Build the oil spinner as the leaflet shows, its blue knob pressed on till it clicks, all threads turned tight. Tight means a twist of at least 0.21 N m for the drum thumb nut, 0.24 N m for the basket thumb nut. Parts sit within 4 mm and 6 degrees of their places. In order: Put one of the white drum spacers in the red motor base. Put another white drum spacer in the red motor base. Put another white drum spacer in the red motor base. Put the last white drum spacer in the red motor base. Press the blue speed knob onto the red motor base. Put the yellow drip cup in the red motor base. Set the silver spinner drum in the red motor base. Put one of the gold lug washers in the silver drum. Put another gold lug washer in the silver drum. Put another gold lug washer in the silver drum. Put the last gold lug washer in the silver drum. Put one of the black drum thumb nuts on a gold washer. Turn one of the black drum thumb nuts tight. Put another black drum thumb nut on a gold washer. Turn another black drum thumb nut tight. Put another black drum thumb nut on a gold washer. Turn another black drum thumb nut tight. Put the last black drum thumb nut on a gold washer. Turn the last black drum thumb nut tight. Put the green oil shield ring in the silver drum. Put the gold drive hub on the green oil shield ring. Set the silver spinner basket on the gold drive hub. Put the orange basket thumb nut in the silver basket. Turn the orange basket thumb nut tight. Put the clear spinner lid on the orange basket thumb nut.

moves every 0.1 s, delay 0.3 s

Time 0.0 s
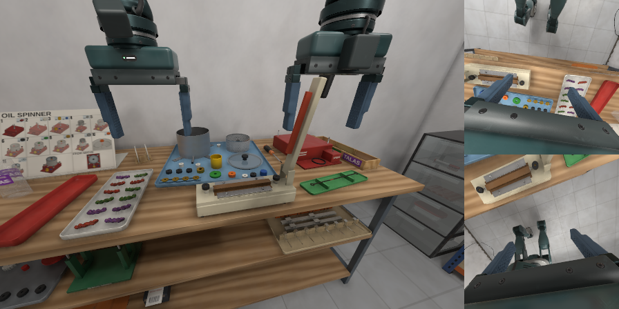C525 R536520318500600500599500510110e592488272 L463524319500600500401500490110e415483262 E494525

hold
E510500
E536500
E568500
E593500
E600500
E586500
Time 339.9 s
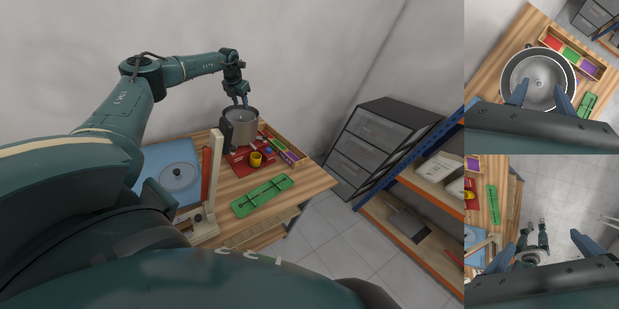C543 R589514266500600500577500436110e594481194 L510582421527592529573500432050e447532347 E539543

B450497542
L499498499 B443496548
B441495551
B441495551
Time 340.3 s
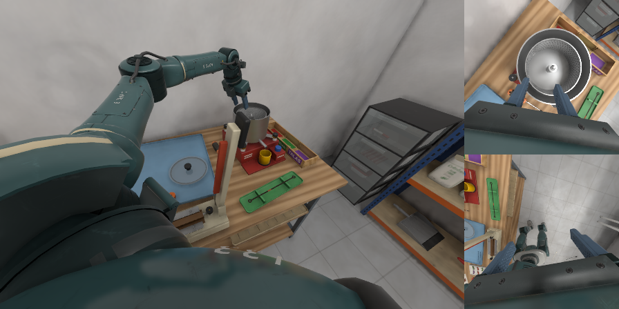C543 R589514266500600500577500436110e593481193 L510582421526592528573500432050e443531344 E539543

B444496549
B451497543
B461498534
B472499524
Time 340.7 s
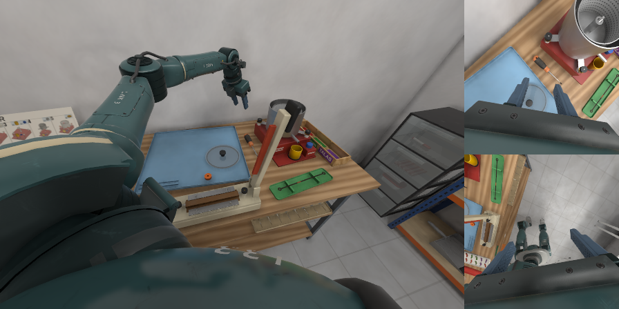C543 R589514266500600500577500436110e593481194 L510582421527592529573500432050e443532344 E539543

B485499513
hold
hold
hold
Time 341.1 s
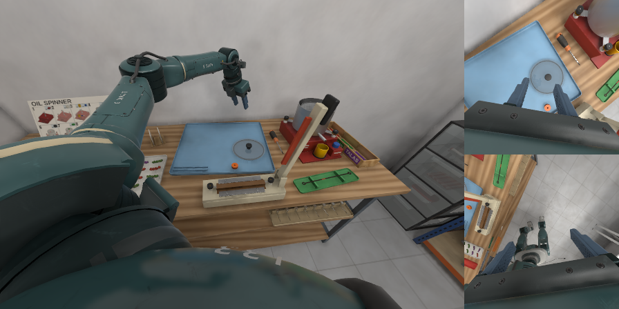C543 R589513266500600501577500436110e595481194 L510582421527592529573500432050e448532348 E539543

hold
hold
hold
hold
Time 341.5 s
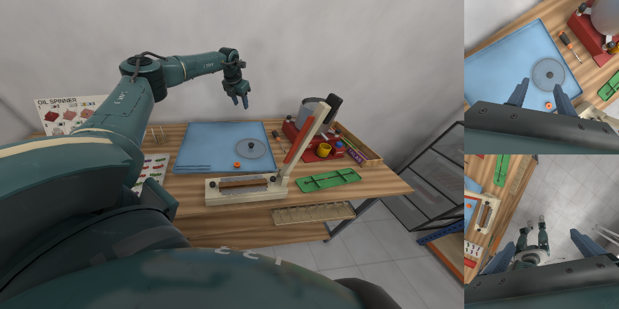C543 R589514266500600500577500436110e594481194 L510582421526592528573500432050e447531347 E539543

L499511490501497500500
L497522477501493499500
L494531466501490499500
L494537460502489498500
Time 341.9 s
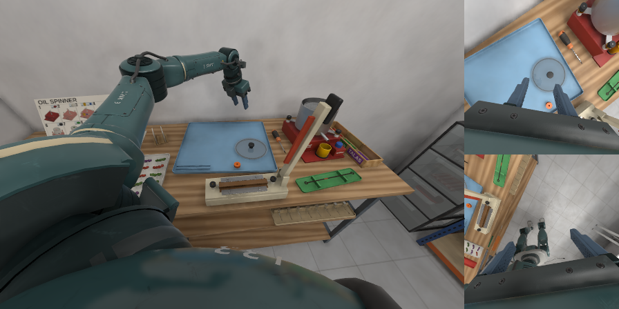C543 R589514266500600500577500436110e594481194 L510582420526592529573500432050e445532347 E539543

L494542457502488498500
L494543455502487499500
L493542455502488499500
L493542456502488498500
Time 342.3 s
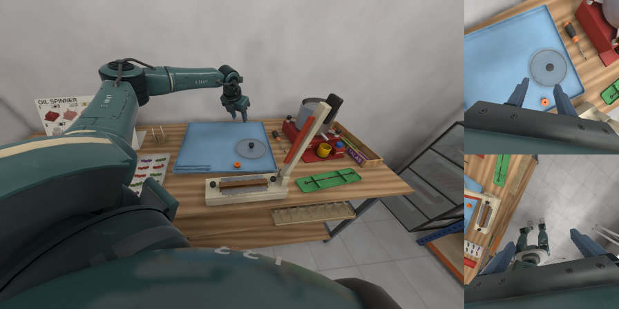C543 R589514266500600500577500436110e594481194 L508595407524591534581501442050e435534345 E539543

L493543462502489499500
L495541471502492499500e504510502
L498535483501495499500e508508503
L500526495e509509503
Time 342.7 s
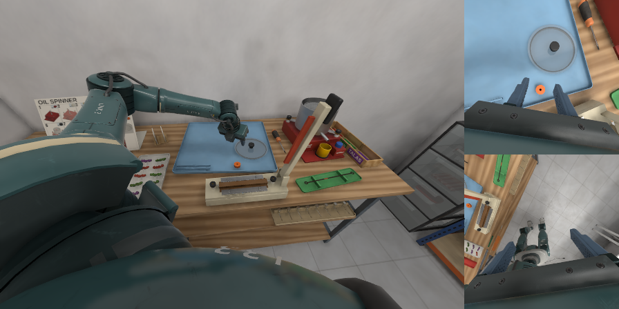C543 R589514266500600500577500436110e594481194 L504616386518589542592500460050e427541343 E539543

L500515500
hold
hold
hold
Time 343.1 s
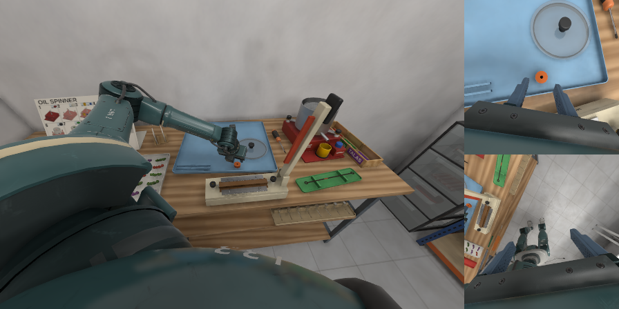C543 R588514266500600500577500436110e594481194 L503630379516588544594500466050e430544344 E539543

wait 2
L500499501
hold
L500500501
hold
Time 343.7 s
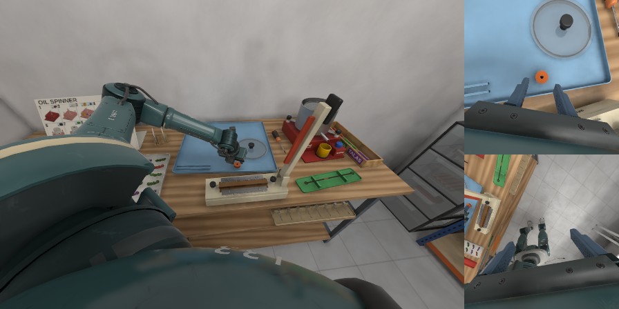C543 R589514266500600500577500436110e594481194 L504630380516588544594500466050e430544344 E539543

hold
L502510503
L503520506
L504523507
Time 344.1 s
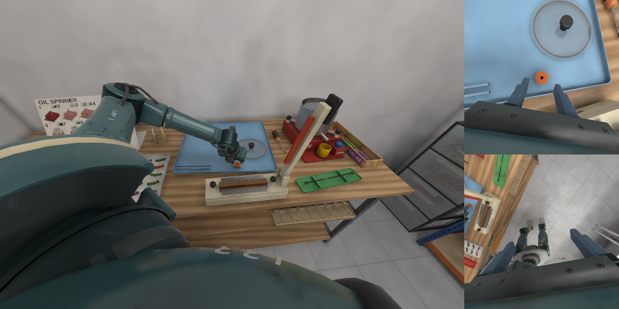C543 R589514266500600500577500436110e594481194 L504630380516588544594500466050e430544344 E539543

L504521508500500501500
L503516507
L502511505
L501507503
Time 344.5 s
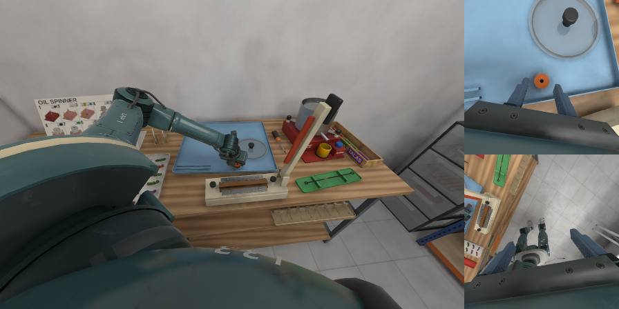C543 R589514266500600500577500436110e594481194 L505638382516588544594500466050e434547345 E539543

L500504502500500500460
L500502501500500500460
L500501500500500500460
L500500500500500500461
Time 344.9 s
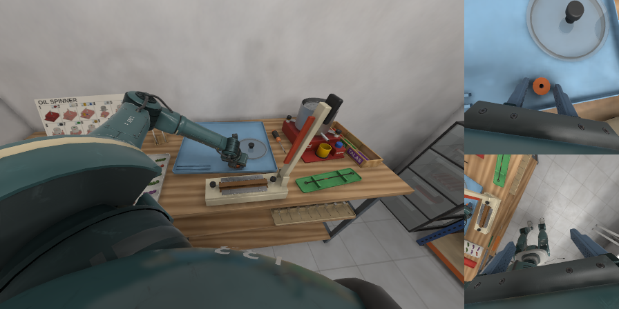C543 R589514266500600500577500436110e594481194 L506643385515588544594501466048e438550346 E539543

hold
hold
L500498500
L501486501
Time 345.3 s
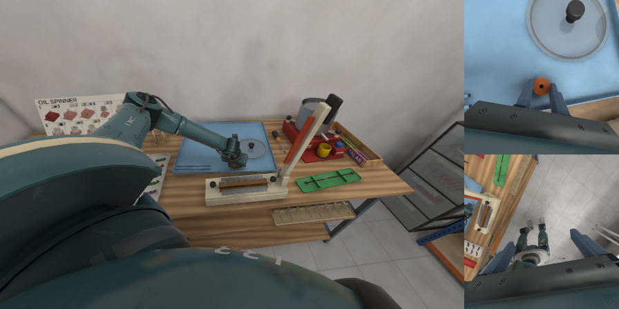C543 R589514266500600500577500436110e594481194 L506643385515588544594501466031e438551346 E539543

L503472503e494485500
L508461508500501500500e495482500
L514455514500503500500e499481501
L518451518500504500500e503481502
L519450520500504500500e506481501
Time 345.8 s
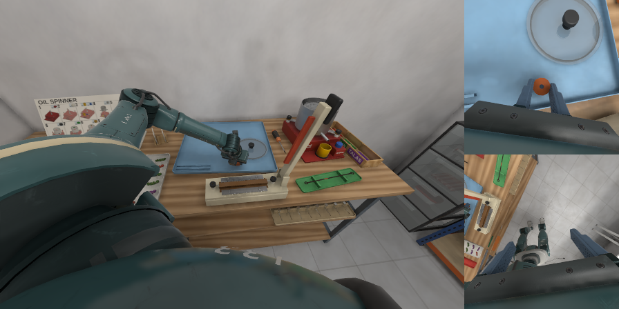C543 R589514266500600500577500436110e594481194 L506637385516588544594500466030e437547345 E539543

L520449520500504500500
L520450519500504500500
L520450520500504500500
L519451520500505500500
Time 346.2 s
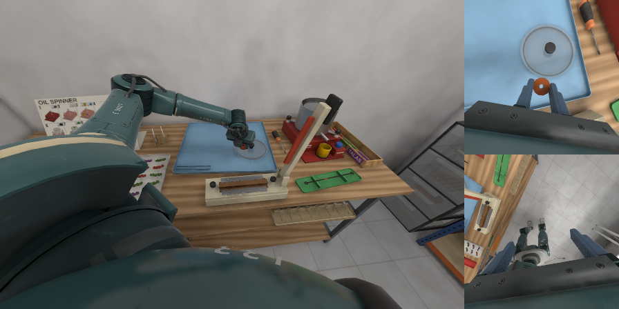C543 R589514266500600500577500436110e594481194 L514615393518588543592500461030e438539346 E539543

L518455518500504500500
L516460516500503499500
L512468513500503499500e514487500
L508477510500502500500
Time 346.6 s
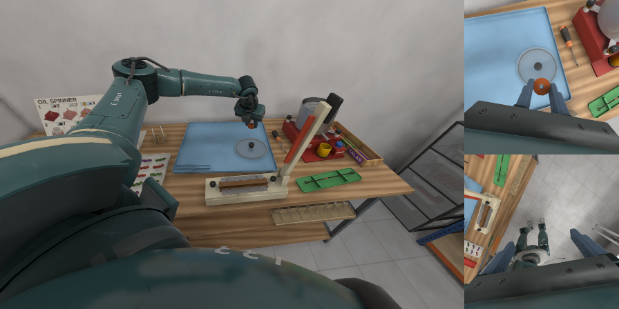C543 R589513266500600500577500436110e594481194 L522593401521588542589501455030e444532347 E539543

L505489505
L502497501
L500500500
hold
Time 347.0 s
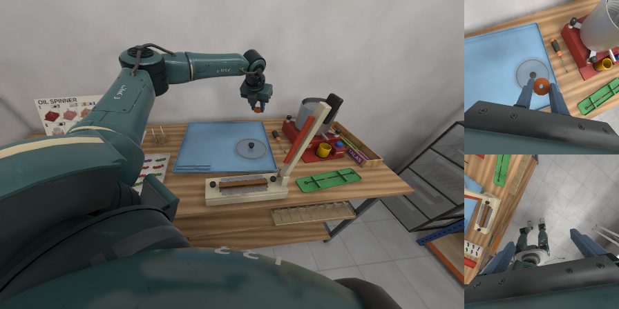C543 R588514266500600500577500436110e594481194 L528578407523589540587500451030e451527347 E539543

hold
hold
hold
L500501500
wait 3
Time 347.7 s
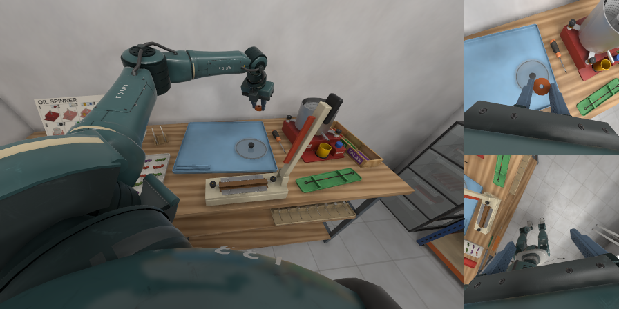C543 R589514266500600500577500436110e594481194 L528578407523588541587500451030e451527347 E539543

B503500499
B513498495
B525496489
B538495484
B548494480
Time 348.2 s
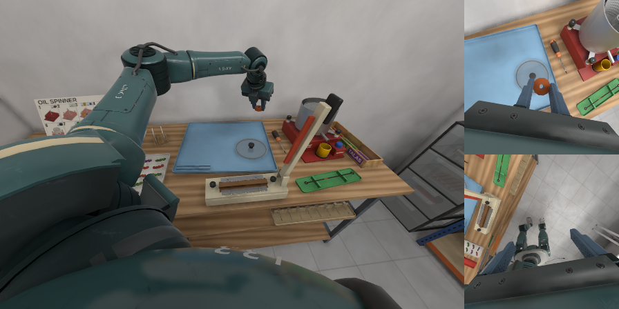C543 R589513266500600501577500436110e595481194 L528578408523588541587500451030e451527347 E539543

B555492477
B560491474
B561491474
B560491474
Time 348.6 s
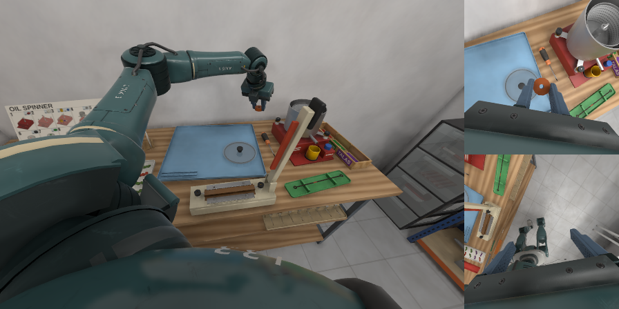C543 R589514266500600501577500436110e597481195 L528578407523588541587500451030e455527350 E539543

B555491477
B547493480
B537495484
B527496488
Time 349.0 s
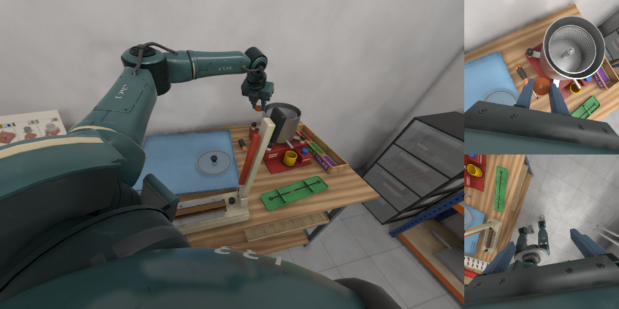C543 R589514266500600500577500436110e594481194 L528578407523589541587500451030e451527347 E539543

B514498494
hold
hold
hold
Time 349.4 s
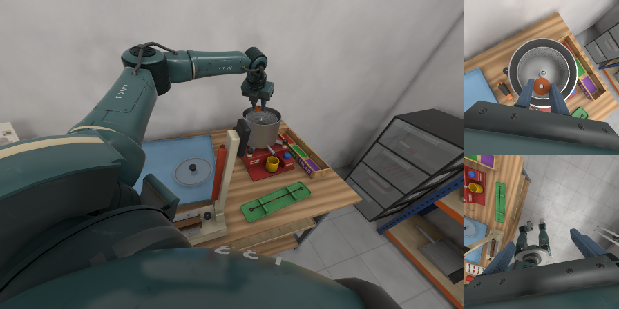C543 R589514266500600500577500436110e594481194 L528579407522589540587500451030e451527346 E539543

hold
hold
L500500500
hold
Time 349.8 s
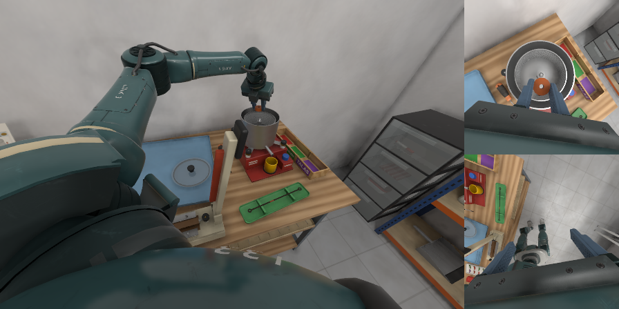C543 R589513266500600501577500436110e595481194 L528578408523588541587500451030e451527347 E539543

hold
hold
L500508500
L500515500
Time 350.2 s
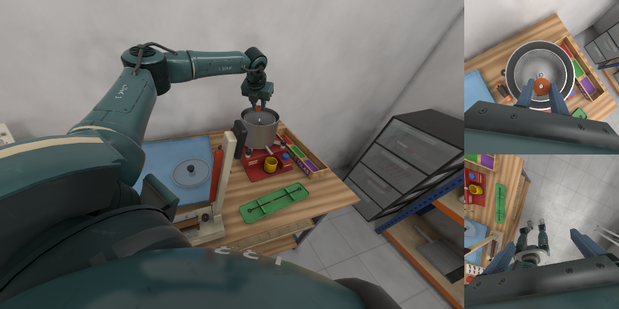C543 R589514266500600500577500436110e594481194 L528578407523588541587500451030e451527347 E539543

L500516500
L500513500
L500508500
hold
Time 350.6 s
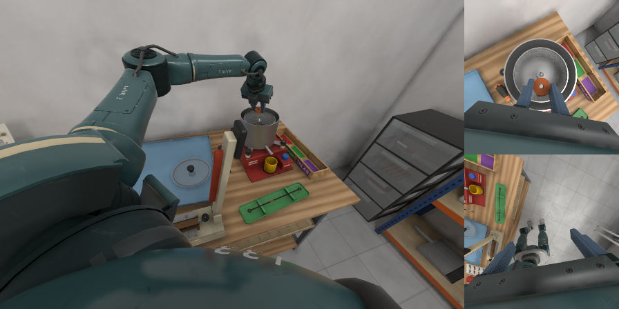C543 R589514266500600500577500436110e594481194 L528582408523588541587500451030e451528347 E539543

hold
hold
hold
L500499499
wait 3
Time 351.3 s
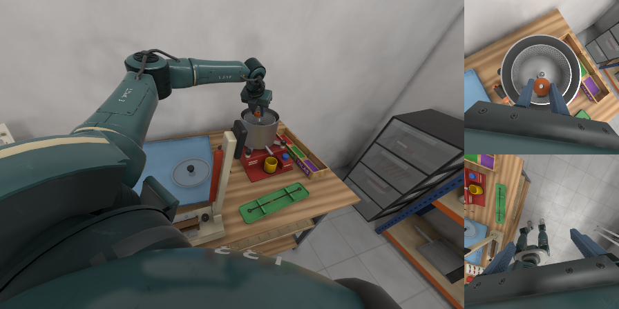C543 R589514266500600500577500436110e594481194 L528585407523589541587500451030e451530347 E539543

L505504510
L509508518
L508510516
L505509510
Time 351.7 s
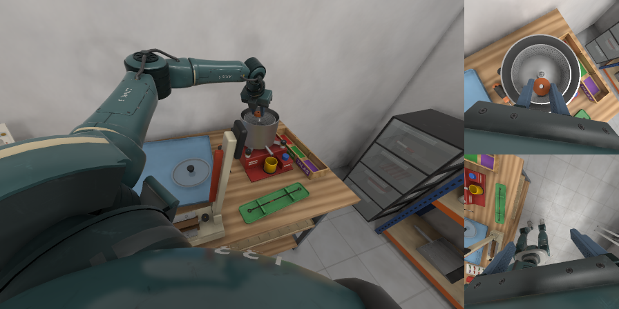C543 R589514266500600500577500436110e594481194 L528585408523588541587500451030e451529347 E539543

L502509504
L500509501
L500509500
L500508500
